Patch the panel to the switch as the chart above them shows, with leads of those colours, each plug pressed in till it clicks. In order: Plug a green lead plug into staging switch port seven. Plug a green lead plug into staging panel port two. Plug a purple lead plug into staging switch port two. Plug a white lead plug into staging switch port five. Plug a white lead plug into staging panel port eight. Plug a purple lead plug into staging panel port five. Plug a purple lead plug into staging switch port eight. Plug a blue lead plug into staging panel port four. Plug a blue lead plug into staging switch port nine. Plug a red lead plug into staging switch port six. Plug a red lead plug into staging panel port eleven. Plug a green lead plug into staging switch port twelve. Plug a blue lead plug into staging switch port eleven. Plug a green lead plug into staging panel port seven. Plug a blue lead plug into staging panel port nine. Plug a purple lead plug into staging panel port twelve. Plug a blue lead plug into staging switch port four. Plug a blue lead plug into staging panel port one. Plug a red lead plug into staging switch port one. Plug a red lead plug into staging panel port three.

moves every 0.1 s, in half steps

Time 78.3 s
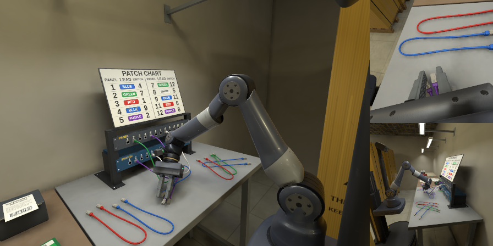C513 R475604403479573435405500531023e542508403

R499524491
R499524498
R491514504
R481506508500500500500
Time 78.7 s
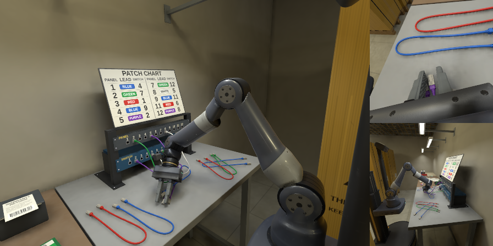C513 R474607402479572434405500531023e539511405

R476506511
R480506513501500502503
R497500514
R509498518
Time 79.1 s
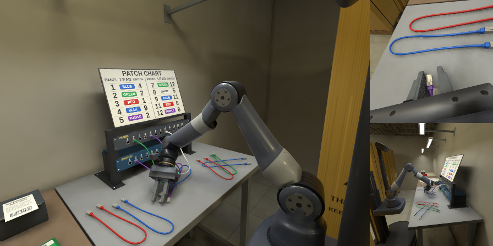C513 R471608405479572433405500530026e536513407

R516500521
R515502523
R512504518
R507504510
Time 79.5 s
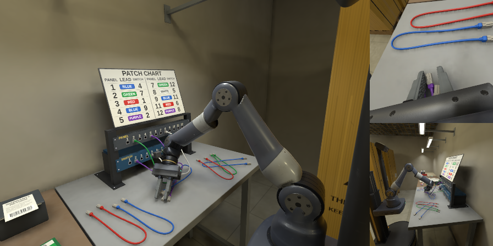C513 R473608409478571433405500531026e537513409

hold
hold
hold
hold
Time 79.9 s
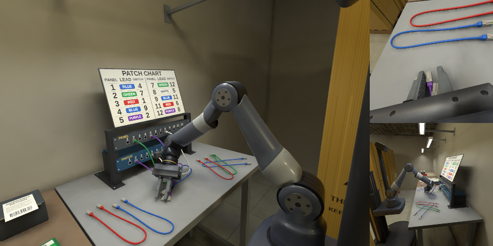C513 R473608409478572434405500531026e537513409

R507502503504504499497
R512504507509510499500
R514506507509510499500
R514508507509508499500
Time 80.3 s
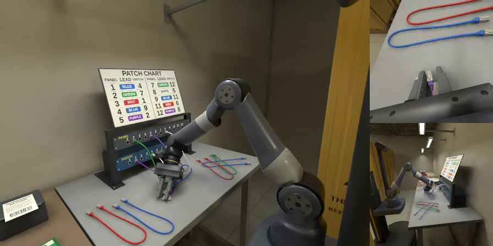C513 R474608410475575439407498537022e540511407

R512508504
R511508502503502501500
hold
hold
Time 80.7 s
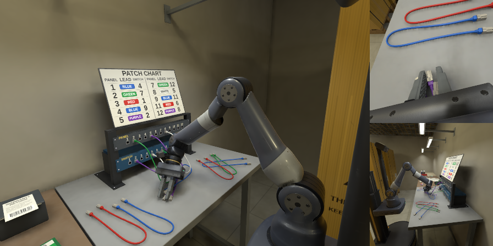C513 R475608411473575440408497539022e541510407

hold
R507508500502498499478
hold
hold
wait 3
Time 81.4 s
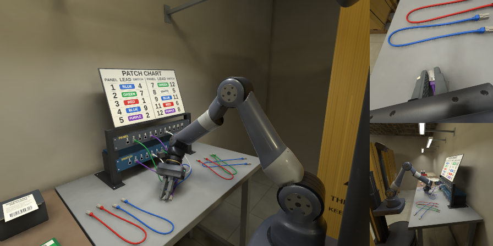C513 R476609410473575440408498538012e541510407

hold
hold
hold
hold
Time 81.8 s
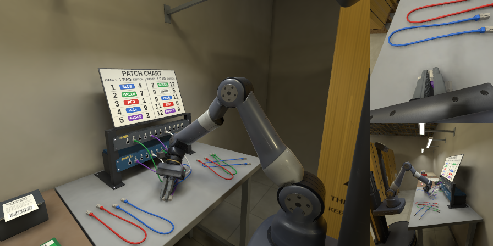C513 R476609410474575440408498538011e541510407

hold
hold
R493500486500500500500
R487492466498498501500
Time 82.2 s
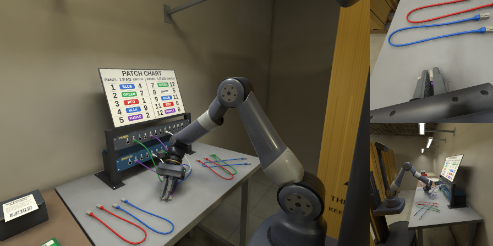C513 R475609409474575440408498538011e541510406

R485482448497498502500
R487476444494498502500
R488474441492498503500
R486474442492498503500
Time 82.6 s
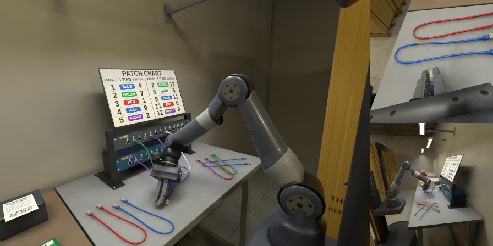C513 R472604397474572436407499536011e541508400

R486474442491498501500
R486474442491498501500
R484474443494500502500
R483472444494500502500
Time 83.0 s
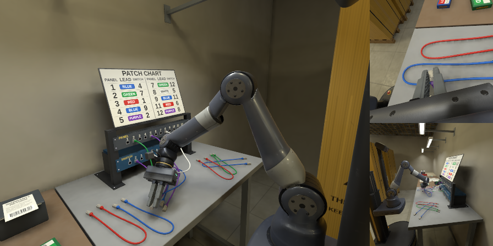C513 R468599385474569432407500535011e541506395

R481472446494500502500
R479472447495502503500
R480472448497502502500
R478470448496504501500
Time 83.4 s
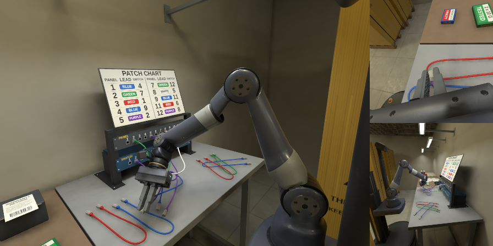C513 R464593373473566430407500536011e542504390

R477470450497504502500
R479470449497504502500
R478470448
R476472449497504502500
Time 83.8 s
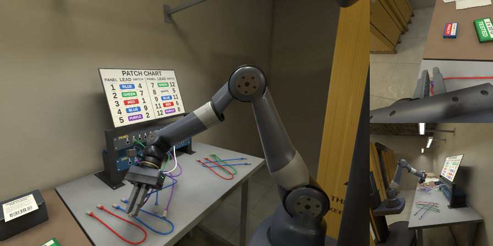C513 R458587362471565430408500539011e543503385

R478472448497504502500
R478470448497504502500
R478470448497504502500
R478470452
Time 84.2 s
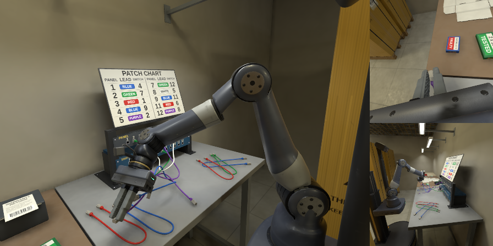C513 R453580350468563429409500541011e544502380

R481474457498502501500
R484478465497502502500
R491488479
R498494494
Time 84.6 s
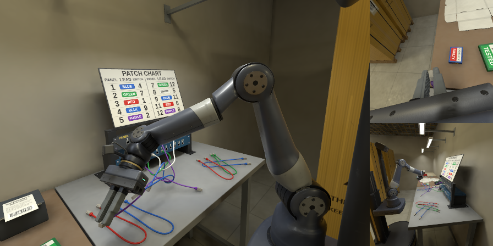C513 R449576343466561429409500542011e543502378

hold
hold
hold
hold
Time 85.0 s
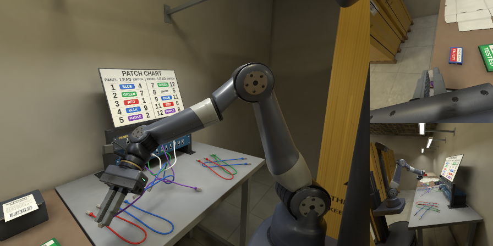C513 R449576342466561428409500542011e543502378

R511518505505502497500
R518540510510502493500
R526562514514504493500
R531576518516504492500
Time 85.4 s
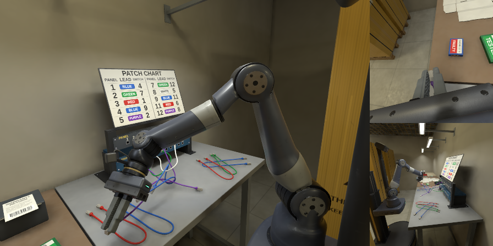C513 R453585344467567433410500544011e543502377

R531578518515502490500
R524572515512502492500
R515562509508502497500
R507552503
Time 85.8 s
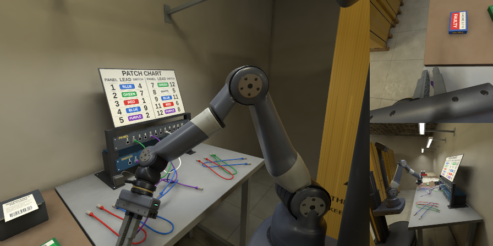C513 R457601347470574440411501546011e540504377

R503542501
R503534501500500500510
R503520501
hold
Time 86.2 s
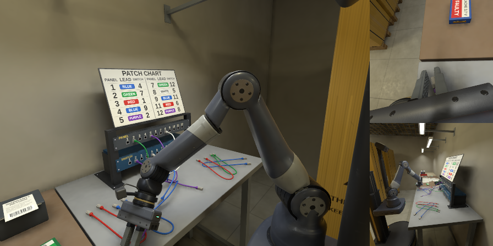C513 R457608347470574440411501546020e535506378

hold
R501494502
R501476502
R501458502
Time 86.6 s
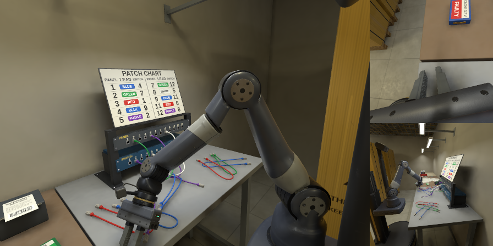C513 R457606347470574440411501546021e536506377

R501450502
R501454502500500500503
R503472501
hold
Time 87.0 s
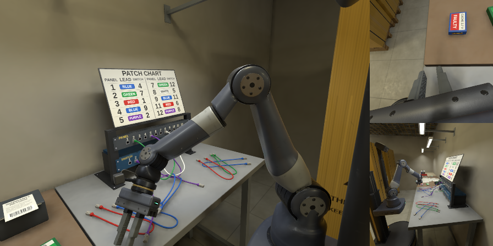C513 R457598347470574440411501546024e541503377

hold
hold
hold
hold
R504480509503506498500
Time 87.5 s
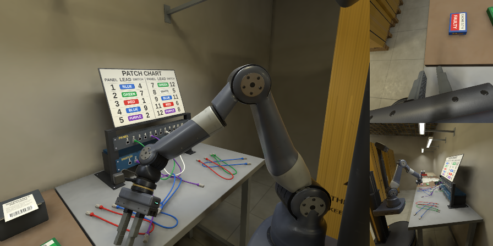C513 R457598347470574440411501546024e541503377

R508458519505514497500
R514434529508520495500
R519420540512526492500
R528422553512532492500
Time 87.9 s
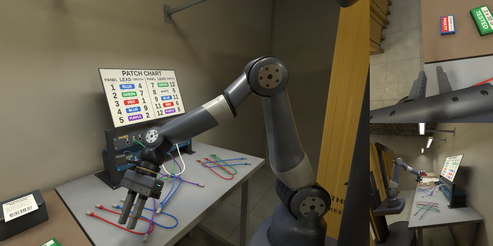C513 R460585353465579450419501558024e554498376

R537430564511538491500
R547448575509542492500
R552464586507544493500
R555480588506542494500
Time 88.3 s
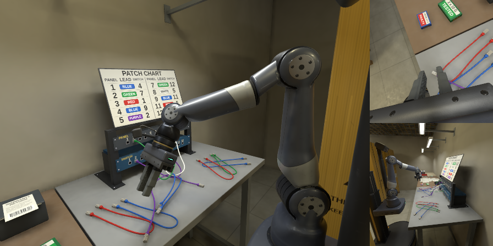C513 R469573370457584468441501581024e572494376

R559490590504542492500
R561496589503542493500
R562496591503544493500
R562496591503544493500
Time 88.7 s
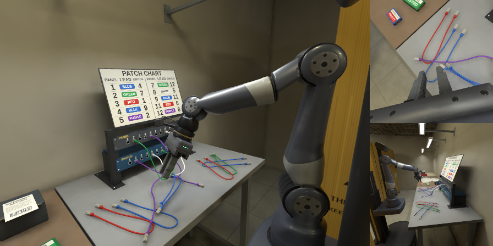C513 R482571389453587484469501595024e585493373

R562496594502544492500
R563496592502544492500
R563496592502544492500
R565496591502542492500
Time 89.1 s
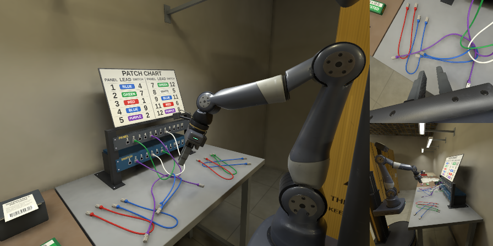C513 R496570409455589500502501600024e591493369

R565496591500542493500
R563496588500542493500
R565496591499544491500
R565496591497544492500
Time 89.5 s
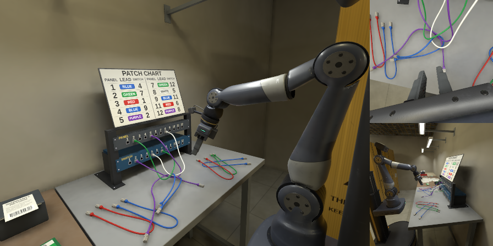C513 R510569428462592513534501594024e591493366

R563498588497544492500
R564496590497544492500
R563496588498542494500
R564496587497542495500
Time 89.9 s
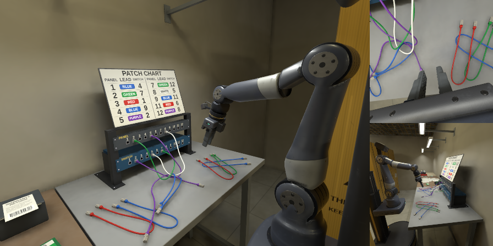C513 R523568447472594521562501578024e587493369

R560498580497540495500
R547498565497532495500
R531500544498520497500
R515500523499510498500
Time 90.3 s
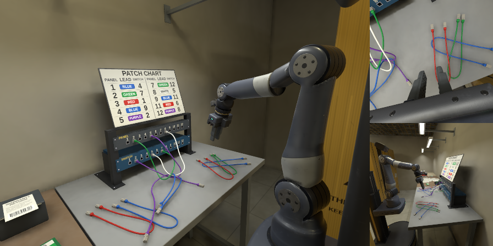C513 R534567461481595524579500561024e583493375

R505500508
hold
hold
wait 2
R499500498
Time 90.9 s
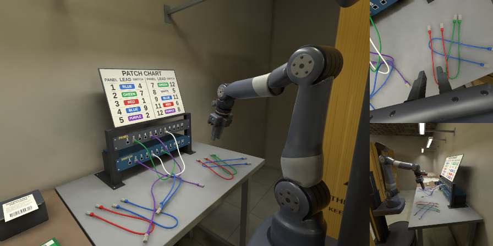C513 R534567462481595525580500560024e582493375

R497500499
hold
R500500500
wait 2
R498502497500514500500
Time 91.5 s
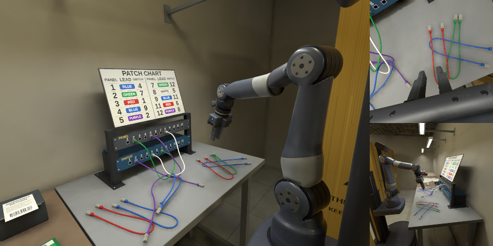C513 R534568462481595525580500560024e582493375

R492504491503530501500
R488506486503544501500
R486506483503552501500
R485508481503558501500
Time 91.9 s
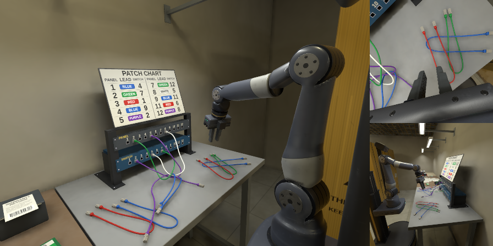C513 R531569459489595531594500533024e583493374

R484510479503562501500
R483510478503564501500
R484508479504562499500
R486508478504562499500
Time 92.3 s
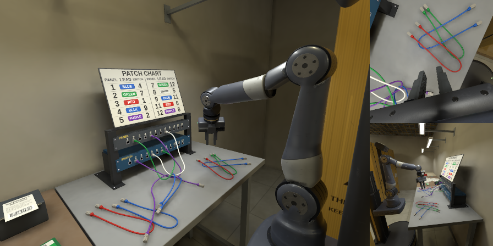C513 R528571455505594534599499487024e580493377

R485510477503564501500
R484510475503564501500
R484510475503564498500
R485510474503564498500
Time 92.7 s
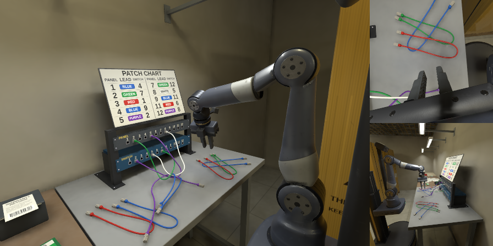C513 R524573449522593530582499442024e573494382

R485508474502562499500
R484508472502562499500
R484510472501562497500
R482510473501562497500
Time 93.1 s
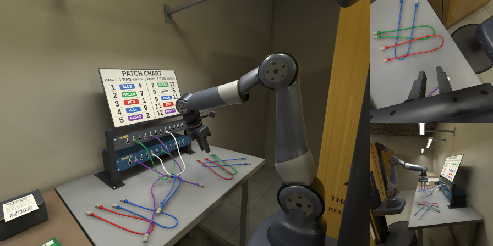C513 R520575443535592518547499411024e565496387

R482510473502564496500
R481514472501564494500
R481522472502562492500
R480538473501556483500
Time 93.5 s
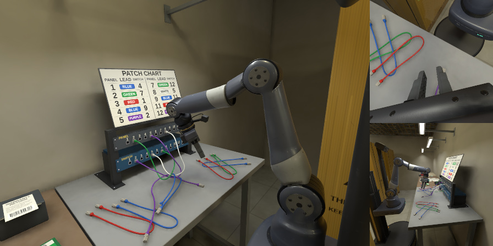C513 R516578437543590500501499400024e556499392

R478556474497550473500
R481566482495536470500
R487570487493524471500
R496558491493512478500
